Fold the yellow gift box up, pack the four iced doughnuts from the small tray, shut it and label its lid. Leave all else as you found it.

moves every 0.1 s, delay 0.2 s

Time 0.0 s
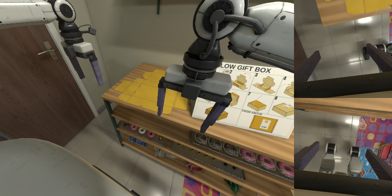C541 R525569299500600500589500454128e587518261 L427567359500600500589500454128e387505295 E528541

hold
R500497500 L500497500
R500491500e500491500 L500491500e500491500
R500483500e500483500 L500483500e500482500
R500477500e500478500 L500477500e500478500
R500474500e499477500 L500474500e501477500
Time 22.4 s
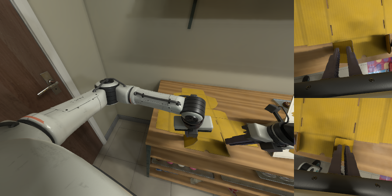C541 R594617304481593530595525481008e625538210 L552617313531593520594474479018e462557325 E528541

R511481500523504485500 L489481504527495504500e534483488
R506487501515503491500 L493487502517496503500e523484492
R503494501 L498495501506498501500
R502499501
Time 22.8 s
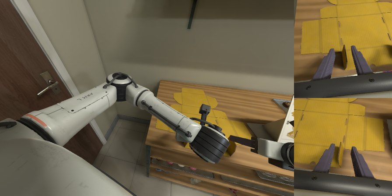C541 R599608304504578563598510481045e626539193 L547608315522578559597489478045e475549321 E528541

hold
hold
hold
R501509500500500500491 L500509500499500500491
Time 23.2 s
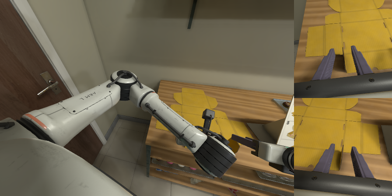C541 R600606304509572569598507480045e626540191 L546606315519571567598493480045e478547320 E528541

R501518501500500501477 L500519500499500499477
R499527501 L501527500
R498530501500500501460 L502530500500500499460
R498520500501500500474 L502520499500500500472
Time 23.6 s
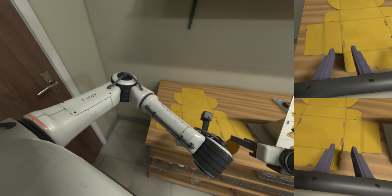C541 R601610304509572569598508480045e626541192 L546610315520572567598492480045e477550320 E528541

hold
hold
R499505499498500501500 L499504500498501500500
R494504500493502502500 L494503504493502501500e485494509
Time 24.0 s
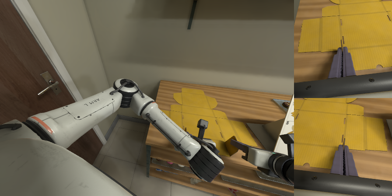C541 R600617305509571570598508480002e626545194 L547617315520571567598491480002e478555319 E528541

R486503501487504503500 L488501509487503504500
R478502503481505505500 L481500514481505506500
R474501505477506507500 L476500517477505507500
R472502504475507508500 L474501518475506508500
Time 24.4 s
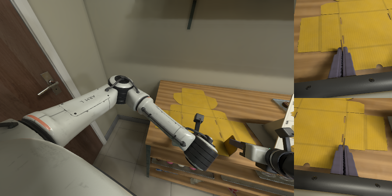C541 R598617305509577563597508476002e626543200 L544617317521577560597491478002e472552323 E528541

R471503504473508509500e482484560 L474501519474507510500e474497505
R470503504473508510500 L474502520473507511500e472492505
R471504504473508511500 L475503520473507511500e484495502
R472505504475507511500 L477504519475506511500e499501500
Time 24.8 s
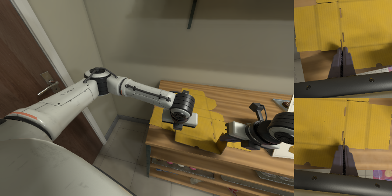C541 R588616307506593536594508466003e622537224 L536616324518593532596492472002e452549329 E528541

R475506503477506510500 L480505516478506512500
R479506502481506509500 L484506513482505511500
R484506501486505508516 L487505509487504509516
R489504500492503505500 L491504505493503506500
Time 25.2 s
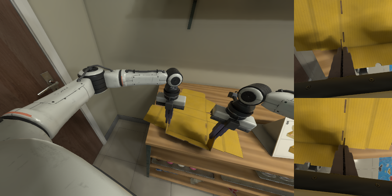C541 R576616310491599495587505452002e609537245 L526616333503599488593493463002e450548329 E528541

hold
hold
R503499503502500500496 L501499503502500500496
R518497518507496500500 L506497524505504495500
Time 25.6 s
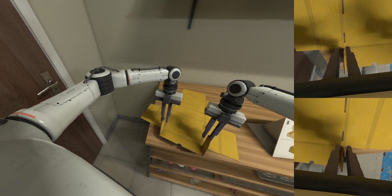C541 R571618310484597481585504448018e603540252 L523618336495597475592494460016e455549328 E528541

R535495533512493499490 L508496547508507491490
R548496532516496494500e510493490 L499496558514504490500
R556497523518500488482 L487497560520500492482
R555498520518501486500 L485498558521499493500e473492504
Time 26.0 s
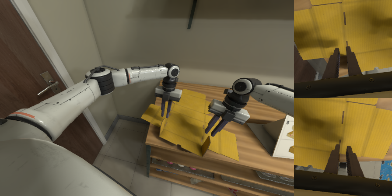C541 R579617318485598490588509453018e604540251 L525617346500598482589491455018e456548328 E528541

R550502523516501487500 L490501555520499494500
R542508528511501489500 L499508551516499497500
R533511529507501491500 L506512543512499499500
R518508520504500494500 L506508525507500500500
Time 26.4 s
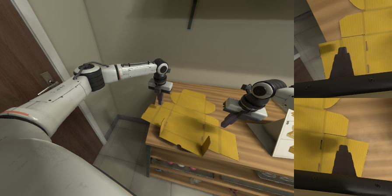C541 R603616328504599516589504454000e610538244 L519616372511599511588496453000e445546329 E528541

R505503507502500498500 L502503507503500500500
hold
hold
hold
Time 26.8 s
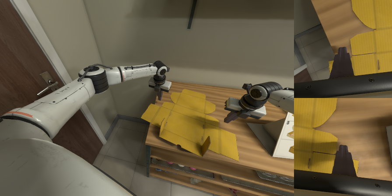C541 R612619336512597523589500454000e607541247 L521619384512597523588500453000e449548329 E528541

L500500500
R500504500 L501504501
R501511500500501500500 L504511502500501500500
R501517501 L505517502
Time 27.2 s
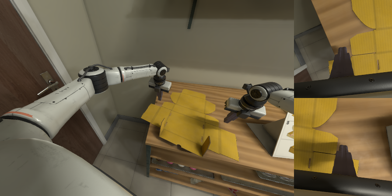C541 R612619336512597523589500454000e607541247 L521620384512597523589500454000e449548329 E528541

R501519501 L503518501
R500517501e497506502 L501517500
R498515501e496503504 L502515499
R496510502e496503504 L504512498
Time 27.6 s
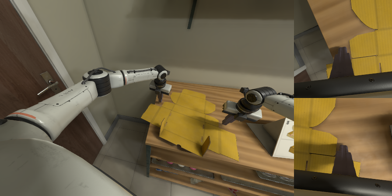C541 R612626337512597523588500453000e606544248 L522626384512597523588500453000e452551328 E528541

R492505504 L507505497
R492503504 L509503496
R493502504 L509502496
R495497503 L507497496
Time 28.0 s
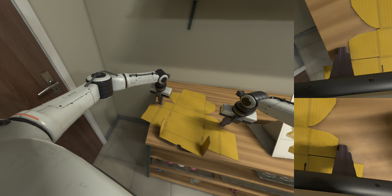C541 R611630338513596523588499453000e605546250 L523630384511597524588501453000e454553328 E528541

R495489502 L505489497
R494479503 L506479497
R490474506 L509474495
R486476507 L512476493
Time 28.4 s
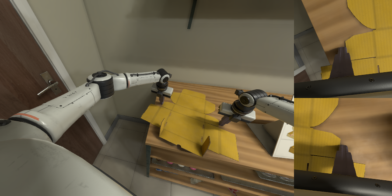C541 R609628338513597522588499453000e604544250 L525628383511597523588501453000e455552327 E528541

R484479508 L516478492e507487500
R492489503501500503500 L508488496498500497500e500492501
R509503495503500506500 L491503505496500494500
R519520490505500508500 L481521510495500491500
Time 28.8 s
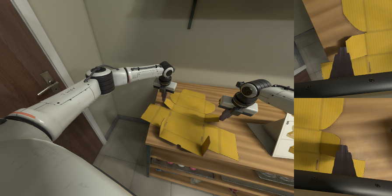C541 R606618340513597522588499453000e604540251 L529618381511597523588501453000e456547328 E528541

R516534492506500510500 L485535508495500490500
R504532497507499514500 L496532502493500486500
R494515503511500520500e511521481 L507515496489500480500
R490500506514500525500e510520480 L510500495487500475500
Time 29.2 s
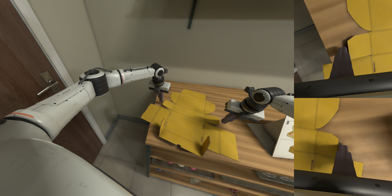C541 R611625337502596528587512453000e609546245 L524625384522596517588488453000e448552328 E528541

R490497506514500527500 L510497494486500473500
R491493506512500523500 L510493495488500477500
R487487507509500515500 L513487494492500485500
R484484508504500505500 L516484491
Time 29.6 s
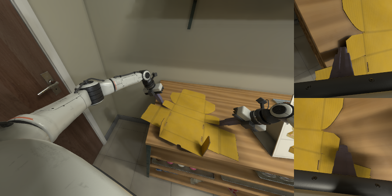C541 R608628339470584545576550459000e613556237 L527628382555584500576450460000e441562326 E528541

R483484509498500496500 L517484491502500504500
R482484510495500491500 L518484491506500509500
R481486510494500489500 L518486490507500511500e510479507
R481489510494500489500 L519489490506500511500
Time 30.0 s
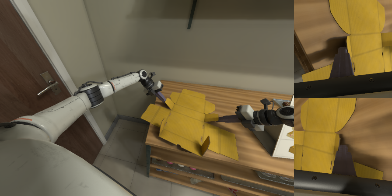C541 R601622342461577550571560462000e613557236 L533622379563577495571440463000e441563326 E528541

R480492511495500491500 L521491490505500509500
R479497511496500493500e488486518 L521497488503500507500
R477503512 L522504488
R478510512498500497500 L522510489501500503500
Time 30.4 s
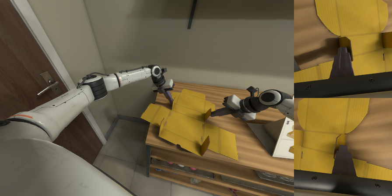C541 R593617347474586543579545458000e610549243 L542617374550586503579455458000e447555328 E528541

R481516511497500495500 L520515489503500505500
R484519509496500492500 L516518491505500508500
R487521506495500489500 L512521493506500511500
R492517504495500490500 L508517496505500509500
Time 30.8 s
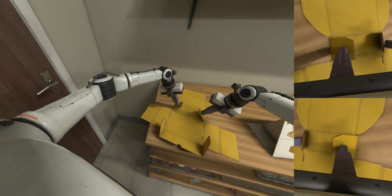C541 R583620352480590540582537456000e603547251 L551620369544590505582463457000e457554326 E528541

R497508502 L504508498503500504500
R505492498501500501500 L495492503500500499500
R515474492503500505500 L485474508497500495500
R527464486502500505500e528483477 L474465514497500495500e469485512
